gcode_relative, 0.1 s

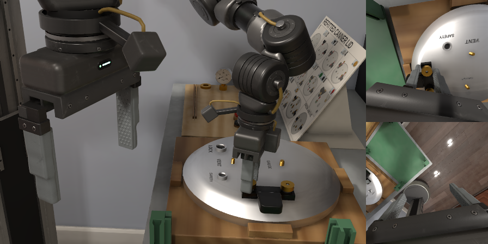R 502 -329 335, 0 0 -100, 0 -100 0, 110. L 533 62 105, 0 0 -100, -13 99 0, 34. Base. Camera 777 -625 567, -45 78 -43, 86 50 2

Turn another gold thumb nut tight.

T2 G91 G1 X0.0 Y0.0 Z0.0 A0.0 B0.0 C0.0 S17.4
